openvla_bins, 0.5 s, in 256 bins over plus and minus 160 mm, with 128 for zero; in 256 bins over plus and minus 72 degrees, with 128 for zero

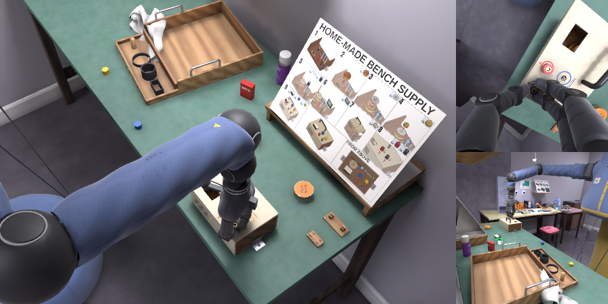R 17 179 1184, -1 59 80, 44 -72 54, 5, tips 0 -15 176, 15 14 178, -15 10 178. Base. Camera 1159, 0 -59 -80

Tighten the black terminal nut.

125 127 129 127 181 199 0 128 139 122 128 119 124 128 119 123 128 128 128
